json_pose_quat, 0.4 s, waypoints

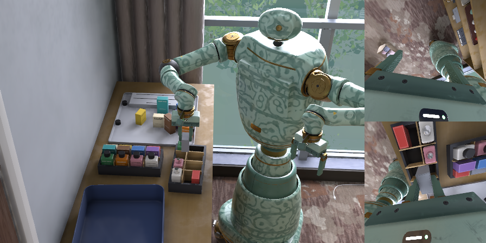R 478 -99 173, 0 -1 -100, 72 -69 1, 30. L 284 358 217, 0 0 -100, 0 -100 0, 110. Base. Camera 1517 1092 1352, -53 -62 -57, -76 65 0
{"right": {"position": [0.478, -0.099, 0.173], "rotation": [0.004, 0.920, 0.391, 0.001], "gripper": 0.030}, "left": {"position": [0.284, 0.358, 0.217], "rotation": [0.000, -1.000, 0.000, 0.001], "gripper": 0.110}, "base": [0.000, 0.000, 0.000]}

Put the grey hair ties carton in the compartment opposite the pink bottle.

{"right": {"position": [0.473, -0.035, 0.143], "rotation": [-0.001, 0.931, 0.366, 0.001], "gripper": 0.028}, "left": {"position": [0.284, 0.357, 0.217], "rotation": [0.000, -1.000, 0.000, 0.000]}}
